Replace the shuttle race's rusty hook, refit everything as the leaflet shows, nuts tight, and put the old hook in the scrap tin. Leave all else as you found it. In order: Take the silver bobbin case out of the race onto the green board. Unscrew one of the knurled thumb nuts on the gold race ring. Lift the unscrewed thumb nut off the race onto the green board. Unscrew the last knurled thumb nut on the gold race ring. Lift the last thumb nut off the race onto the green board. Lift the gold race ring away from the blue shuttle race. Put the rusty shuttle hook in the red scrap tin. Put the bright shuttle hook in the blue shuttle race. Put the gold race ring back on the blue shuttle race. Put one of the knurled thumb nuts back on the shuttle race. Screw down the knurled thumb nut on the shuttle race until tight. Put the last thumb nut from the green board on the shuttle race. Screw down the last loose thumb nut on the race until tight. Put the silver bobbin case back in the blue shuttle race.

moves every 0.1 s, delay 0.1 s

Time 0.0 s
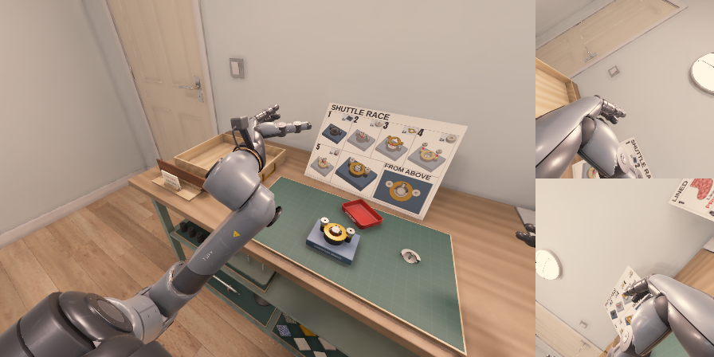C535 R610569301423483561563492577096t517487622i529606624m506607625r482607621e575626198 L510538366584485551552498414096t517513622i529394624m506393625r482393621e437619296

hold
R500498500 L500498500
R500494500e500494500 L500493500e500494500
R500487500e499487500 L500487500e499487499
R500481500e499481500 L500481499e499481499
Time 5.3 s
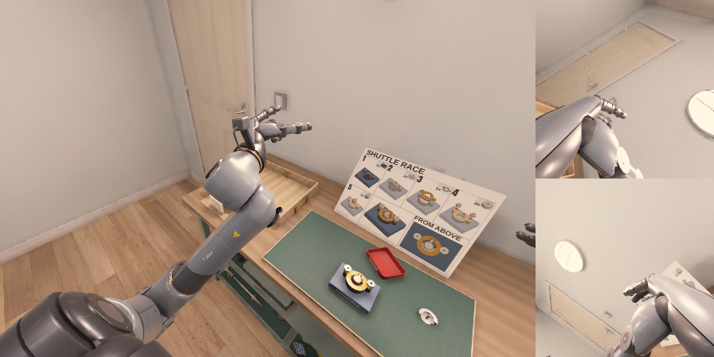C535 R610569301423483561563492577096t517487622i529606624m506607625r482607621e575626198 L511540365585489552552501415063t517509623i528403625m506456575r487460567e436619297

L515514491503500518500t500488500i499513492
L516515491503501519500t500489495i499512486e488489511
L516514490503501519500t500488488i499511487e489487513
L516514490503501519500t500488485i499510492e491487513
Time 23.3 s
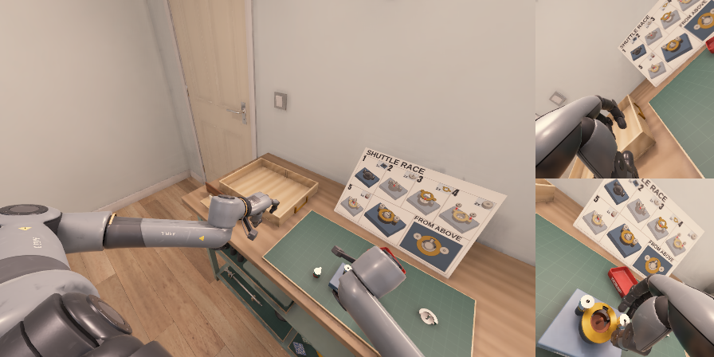C535 R571640327500600500578500562019t517529624i525564625m506564625r487540567e585618230 L497628376512594533436533431020t517479608i526428609m506456575r487460566e397568305

Rt502526491i499488496m500489495r500500497
Rt504536482i499481492m500483491
Rt505537480i498481492m500482491r500500497
Rt506537480i498480492m500481491r500500497
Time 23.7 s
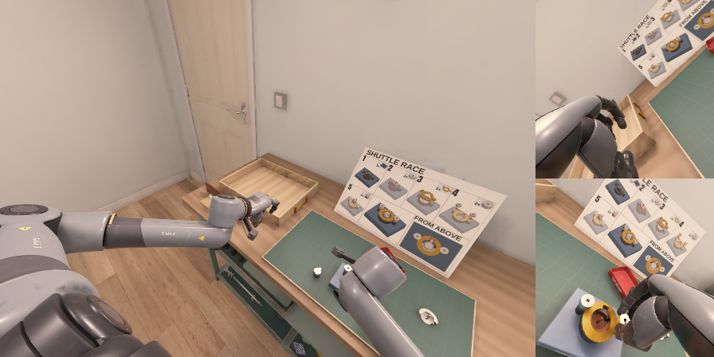C535 R571640327500600500578500563010t517535622i525561624m506562623r487540564e585618230 L497628376512594533436533431020t517479608i526428609m506456575r487460566e397568305

Rr500500497
R500499500500492500500r500500497
R500499500500478500500t505534482i498481492m500483491r500500497e519493486
R500499500500468501500t505533483i499482493m500483492
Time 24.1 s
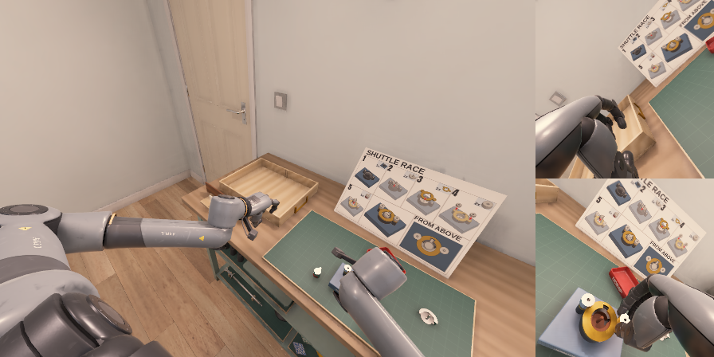C535 R571640327500600500572500569010t517535622i525561624m506561624r487540560e589617227 L497628376512594533436533431020t517479608i526428609m506456575r487460566e397568305

R500499499500465501500t504528487i499485494m500486493r500501498
R500499499500465501500t505530485i499484493m500484492r500501498
R500500500500465500500t505531484i499483493
R500500500500465500500t505531485r500501499
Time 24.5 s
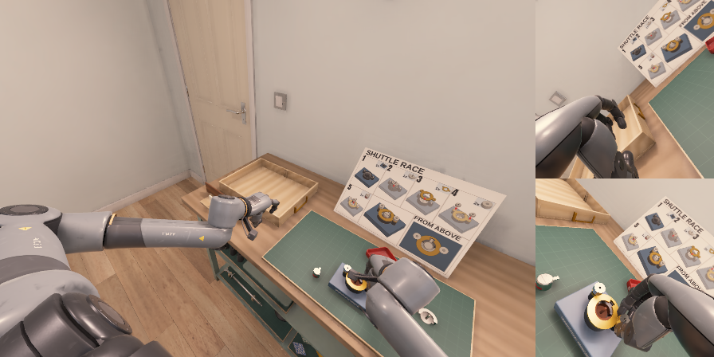C535 R571640327500600500522500597010t517535622i525561624m506561624r487541557e599611220 L497628376512594533436533431020t517479608i526428609m506456575r487460566e397568305

R500499499500466501500
R500500500500466501500
R500500500500465501500
R501499499500465501500
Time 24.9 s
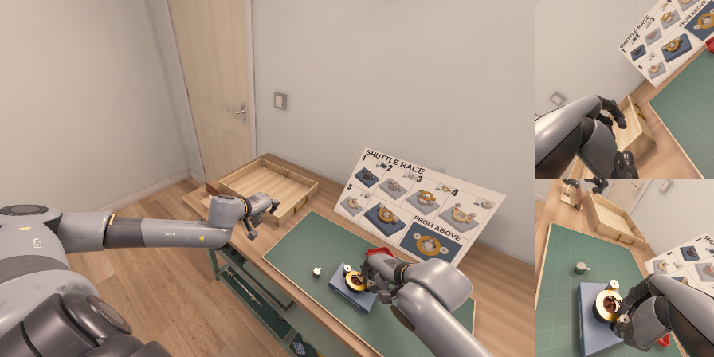C535 R571640327500600500477500597010t517535622i525561624m506561623r487542557e608602219 L497628376512594533436533431020t517479608i526428609m506456575r487460566e397568305

R501500500500466500500
R501500500500466500500
R501500500500466500500
R501500500500465500500
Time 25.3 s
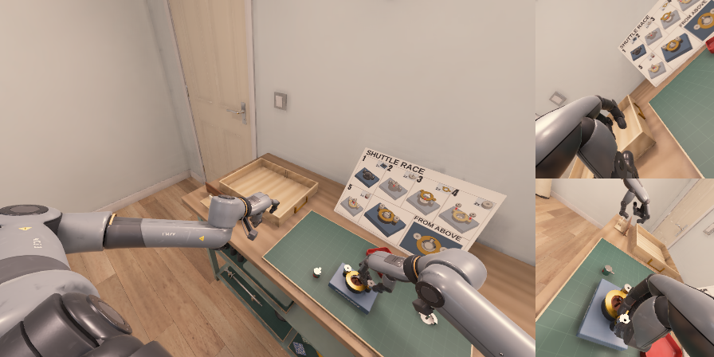C535 R571640327500600501432499573010t517535622i525561624m506561623r487542557e613594225 L497628376512594533436533431020t517479608i526428609m506456575r487460566e397568305

R501500500499465500500
R501500500499465500500
R500500500499465500500
R501500500500465500500
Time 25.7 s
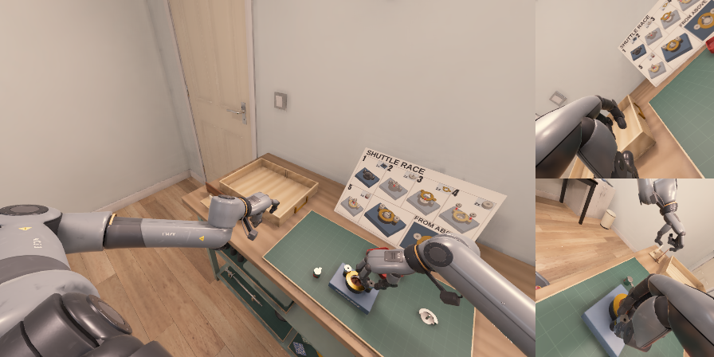C535 R571640327500600501403500524010t517535622i525561624m506561623r487542557e611590236 L497628376512594533436533430020t517479608i526428609m506456575r487460566e397568305

R501500500500465500500
R500500500499465499500
R500500500499465499500
R501500500500465499500
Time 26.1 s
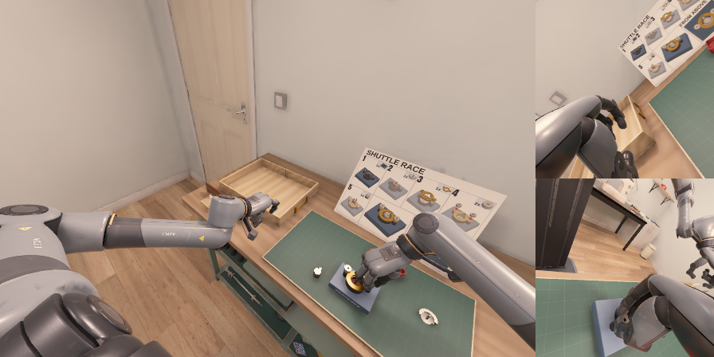C535 R571640327500600500402500478010t517535622i525561624m506561623r487542557e605587250 L497628376512594533436533430020t517479608i526428609m506456575r487460566e397568305

R501500499500465499500
R501500499500466499500t504529487i499485495m500487494r500501499
R501500499500466500500t503523491i499489496m500490496e486484524
R501500499500473500500t504525489i499487495m500488495e491482518 L501499499
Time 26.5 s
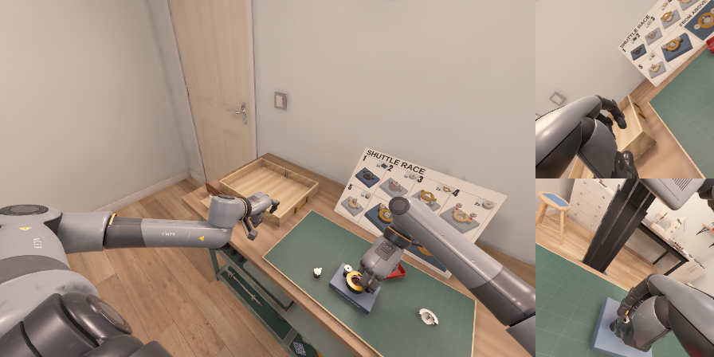C535 R571640327499600501431500428010t517535623i525561624m506561624r486543556e598582260 L497628376512594533436533430020t517479608i526428609m506456575r487460566e397568305

R502500499500487499500t504529487i499486495m500487494
Rt505532485i499484494m500485493
R502500498t505532484
Rm500484492
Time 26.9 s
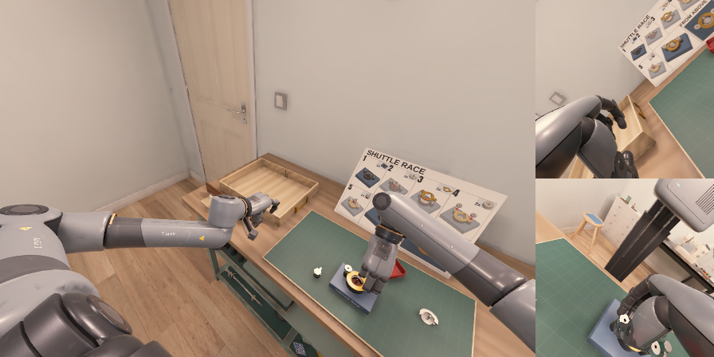C535 R571640327500600501440500420010t517535622i525561624m506561624r486543556e597579263 L497628376512594533436533430020t517479608i526428609m506456575r487460566e397568305

hold
R502500498500500500500t502517494i499492497m500492497
R502500498500499500500t500500501i500499500m500499500e501497502
R501500499500501499500t500499500i500501500m500501500e502494501
R499500500500506499500t500499500i500502500m500502500e504494499
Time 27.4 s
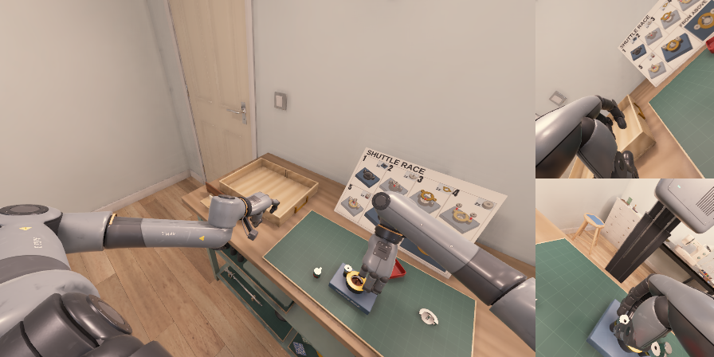C535 R571640327500600500441500419013t517532624i525561624m506562624r486543556e597578263 L497628376512594533436533430020t517479608i526428609m506456575r487460566e397568305

R498501500500515500500t500499499i500502500m500502500 L500500500
R499501500500525500500t501499499i500503500m500503500
R500500499500532500500t500492500i501508500m500507500r500499504e519505478
R500500499501535501500t500491500m500505500r500497506
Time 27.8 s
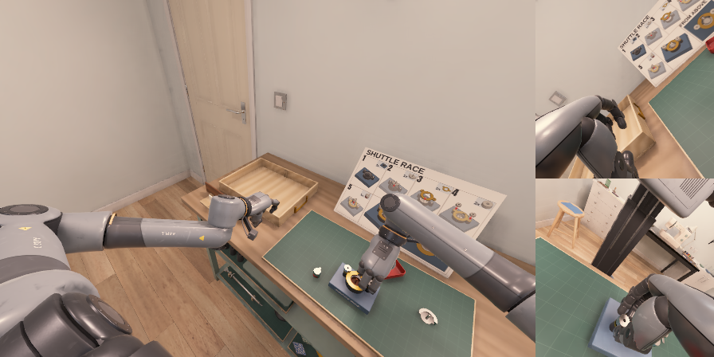C535 R571640327501600500414501448024t517527623i525567624m506568624r487542558e602578258 L497628376512594533436533431020t517479608i526428609m506456575r487460566e397568305

R499500499501535501500t500493500i500504500r500497507
R500500499500535501500t500498500m500501500r500499506
R500499499500535500500t500500501r500500505
R500499499500535500500
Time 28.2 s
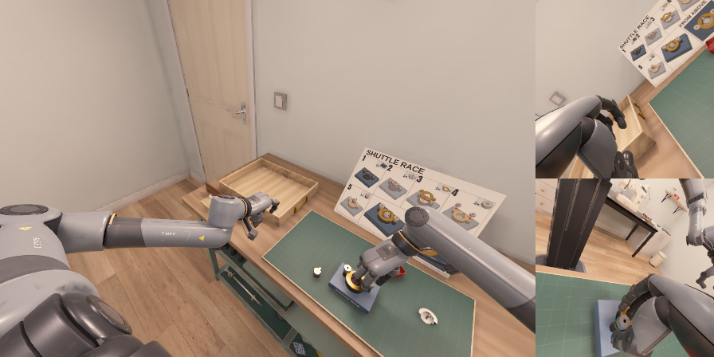C535 R570640327501600500400501491030t517523623i526570624m506570624r487540565e610581246 L497628376512594533436533431020t517479608i526428609m506456575r487460566e397568305

R499500499501534501500
R500500499501534501500i500501501
R500500499500534500500
R500500500500534500500
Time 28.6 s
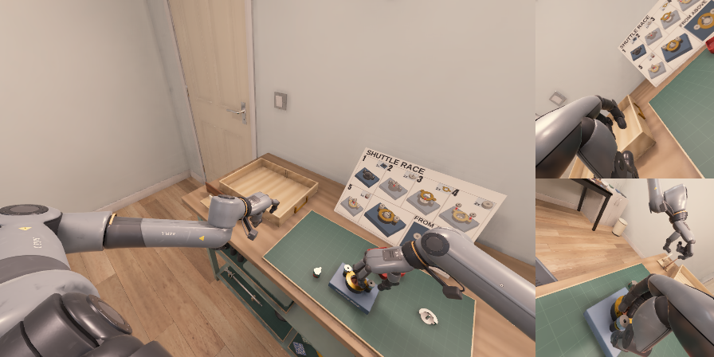C535 R571640327500600500412501547031t517523624i526571625m506570624r487540566e616582234 L497628376512594533436533431020t517479608i526428609m506456575r487460566e397568305

R499501500501534500500
R499500499501534500500
R499500499500533500500
R498500499500533500500
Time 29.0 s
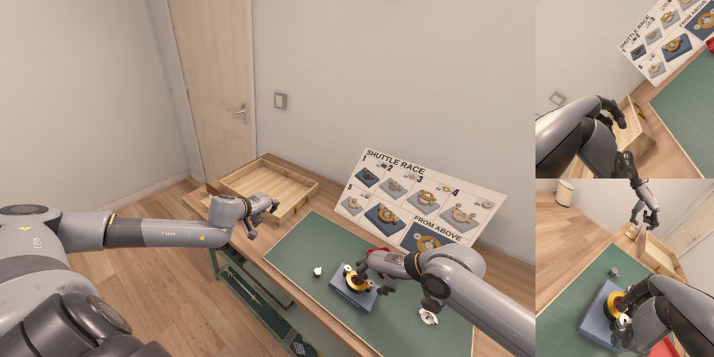C535 R571640327500600500440500580031t517523624i526571625m506570624r487540566e618584225 L497628376512594533436533431020t517479608i526428609m506456575r487460566e397568305

R498500499500534500500
R499500500500534500500
R500501501500534500500
R499501501500534499500
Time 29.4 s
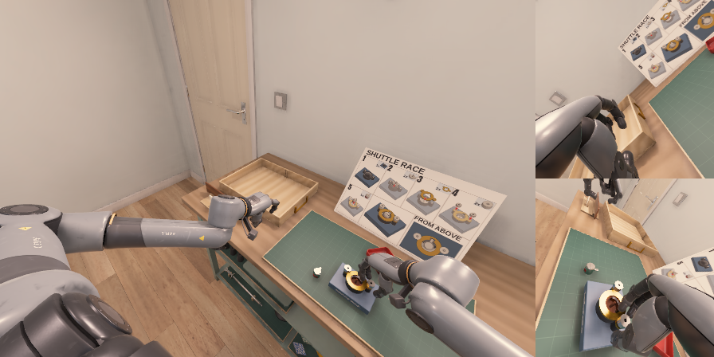C535 R570640327499600500494500600031t517523624i526571625m506570624r487540566e614592221 L497628376512594533436533431020t517479608i526428609m506456575r487460566e397568305

R499501500500535499500
R500500500500534499500
R500501501500534499500
R500501501499535499500e479518519
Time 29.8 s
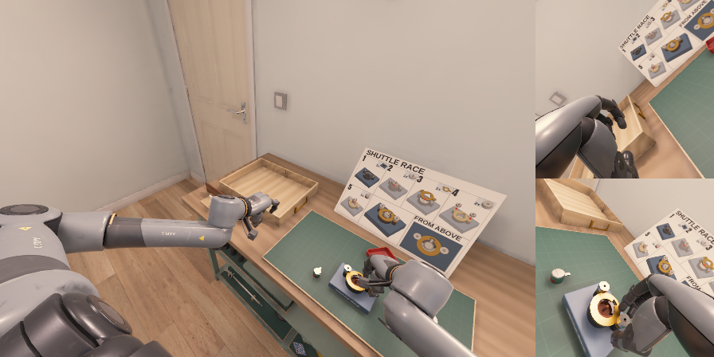C535 R571640327499600501537499593031t517523624i526571625m506570624r487540566e607603224 L497628376512594533436533431020t517479608i526428609m506456575r487460566e397568305

R500501500499535499500
R500500501499534499500e481510525
R500501500499528499500t500506500i499493500m500495501
R501500500499515499500m500490501
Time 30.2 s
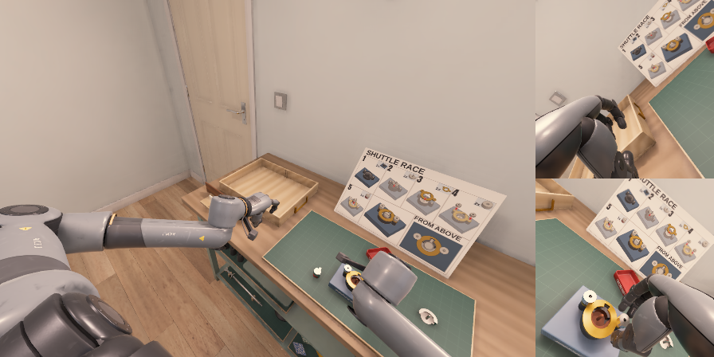C535 R571640327499600501576500565029t517524624i526569625m506569624r487540566e599608232 L497628376512594533436533430020t517479608i526428609m506456575r487460566e397568305

R501501500499505499500t500506499i499493499m500495500
Rt500505499i499494499m500494499
R500500499t500504500
Ri500499500m500497500
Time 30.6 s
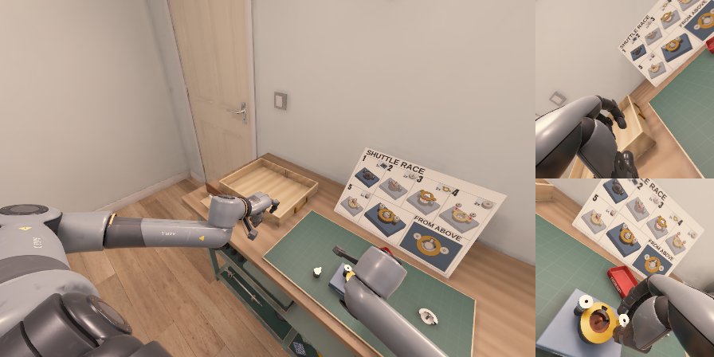C535 R571640327500600501579500562015t517531623i525562625m506561625r487540566e598608233 L497628376512594533436533431020t517479608i526428609m506456575r487460566e397568305

Rt500505499i500496499m500497499
R499500499500492500500t502520492i499488496m500490495r500500498
R499500499500479500500t503524490i499486495m500488494r500500497e517490486
R499500499500469500500t502518493i499488496m500490495
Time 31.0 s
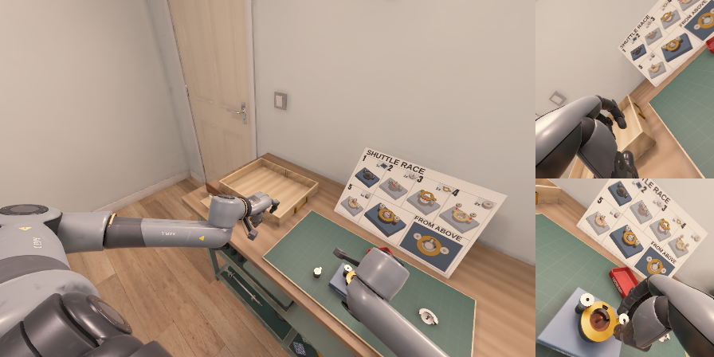C535 R571640327500600500569500572011t517534623i525562625m506560624r487540565e601606231 L497628376512594533436533431020t517479608i526428609m506456575r487460566e397568305

R499500499500465501500i499487496m500489496r500500497
R499499499500464501500t502520492i499486495m500488495r500500497
R499500498500465501500t502522492i499485495m500487495
R499500498500465501500t502524491i499484495m500486494r500500497e520476487
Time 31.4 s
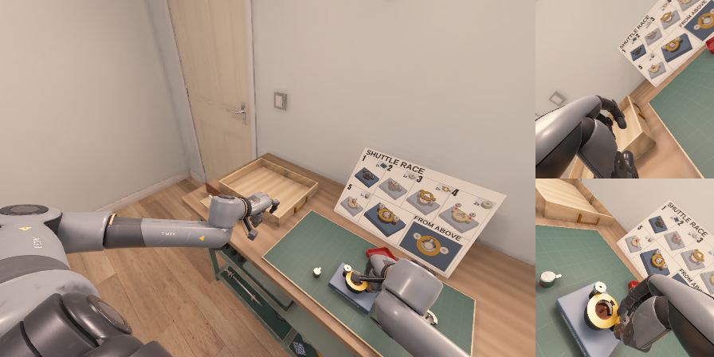C535 R571640327501600500524500597011t517534623i525561625m506560624r487540561e610599223 L497628376512594533436533431020t517479608i526428609m506456575r487460566e397568305

R499499498500465501500t502522491m500487494
R499500498500465501500t502520492i499486495m500488494r500501497
R500500499500466501500t502517495i499489496m500490496
R500500499500465501500t502514495i499490496m500491496r500501498
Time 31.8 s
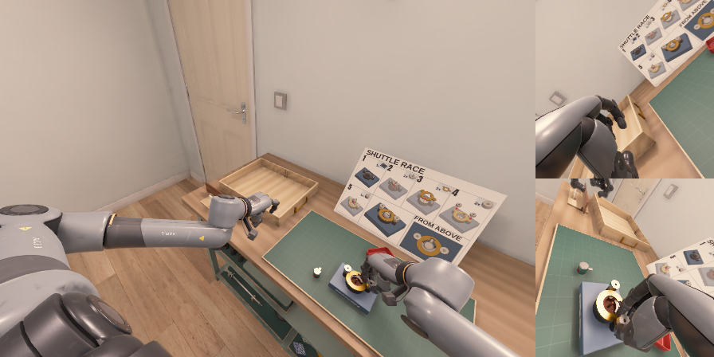C535 R570640327500600501466499594011t516533623i525560625m506560625r487541558e617588221 L497628376512594533436533430020t517479608i526428609m506456575r487460566e397568305

R500500499500465501500t502513496i499492497m500492497r500501499
R501500499499466500500t502512496m500493497r500501499
R501500499499466500500r500501499
R501500499500465500500t502514495i499490497m500492496
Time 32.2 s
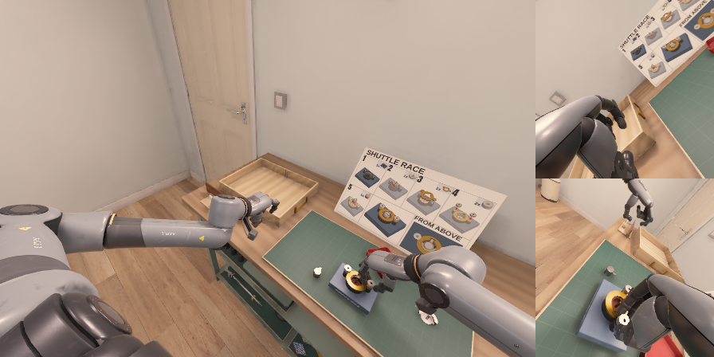C535 R571640327500600500428500570012t517533623i525561625m506560624r487542557e619579227 L497628376512594533436533430020t517479608i526428609m506456575r487460566e397568305

R501500499500465500500t502517495m500491496
R501500499500465500500t502519494i499488496m500490496
R500500499499465500500t502520493m500489495
R500500500499465500500t502519493
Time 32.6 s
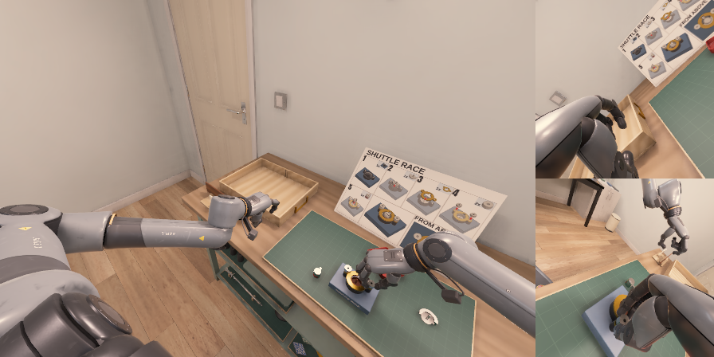C535 R571640327500600501403500524011t517533623i525560625m506560625r486543556e616579238 L497628376512594533436533430020t517479608i526428609m506456575r487460566e397568305

R500500500500465500500t502517494i499489496m500490495
R500500500500465500500t502516495i499490497m500491496
R500499500500465499500i499491497
R500499501500465499500t502516495
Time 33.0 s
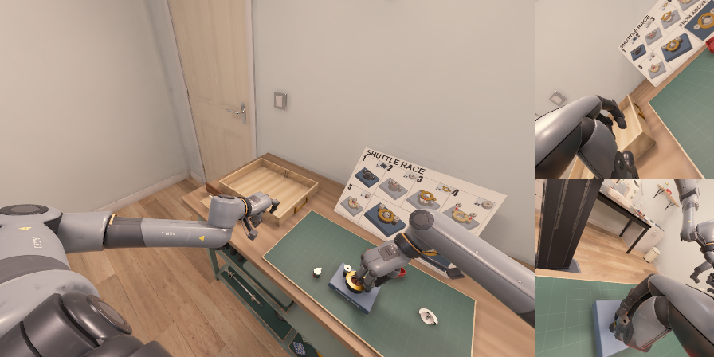C535 R570640327500600501406500466011t517532623i525560625m506560624r486543556e608579251 L497628376512594533436533430020t517479608i526428609m506456575r487460566e397568305

R500500501500465499500t501510497i500494498m500494498e479493530
R500500500500465499500t501511497
R500500500500465499500t501512496i499493497
R500500501500472500500t501507499i500496499m500497499
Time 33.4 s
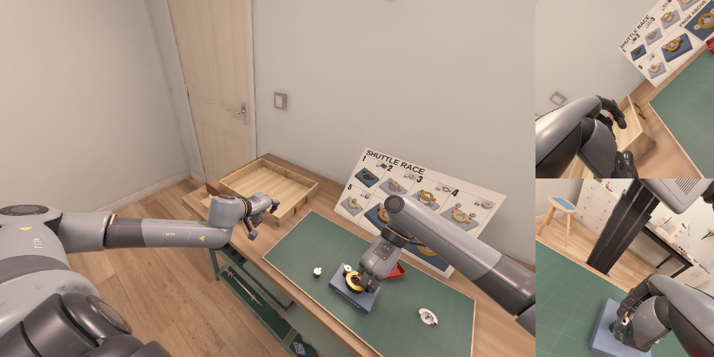C535 R570640327500600500430500428012t517532623i525560625m506560624r486543556e599577262 L497628376512594533436533431020t517479608i526428609m506456575r487460566e397568305

R500499501500485500500t500501500i500501500m500500499
R500500500500497499500t500499500i500501500m500501500
R500500500500505499500t500499500i500501500m500502500
R500500500500514500500t500498500i500502500m500502500
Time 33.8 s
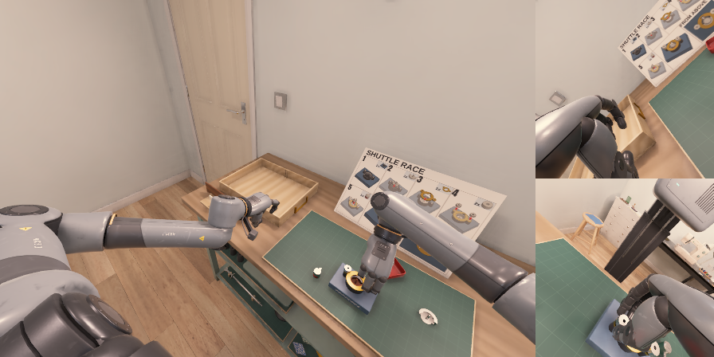C535 R570640327500600500436500423016t518530624i525562625m506562625r486543556e597577264 L497628376512594533436533431020t517479608i526428609m506456575r487460566e397568305

R500500499500525500500t500498500i500503500m500503500e516501485
R500500499500532500500t499492500i501509500m500508500r500499504
R501500499500535501500t499494500i501507500r500498506
R501500499501535501500r500497507
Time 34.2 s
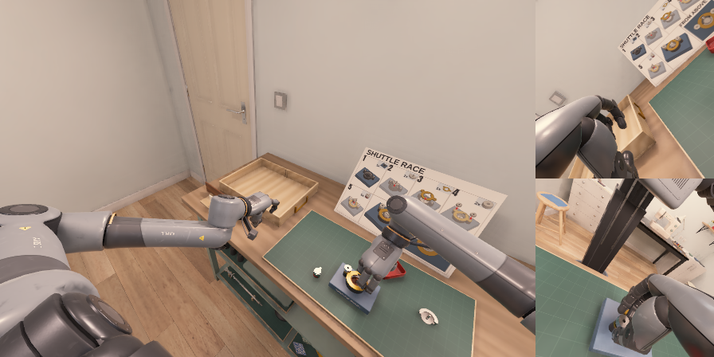C535 R570640327500600500408500460030t517524624i526570625m506569625r487541561e605578256 L497628376512594533436533431020t517479608i526428609m506456575r487460566e397568305

R500500499501534500500i500501500r500499506
R499500499500534500500r500500504e519501470
R500499499500535501500
R500500499500535501500r500500502
